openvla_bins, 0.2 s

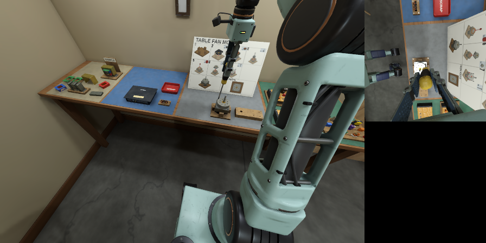R 199 -233 556, 0 63 78, 2 -78 63, 31. Base. Camera 523, 0 -63 -78

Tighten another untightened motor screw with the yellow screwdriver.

129 128 128 128 78 63 0 128 128 128
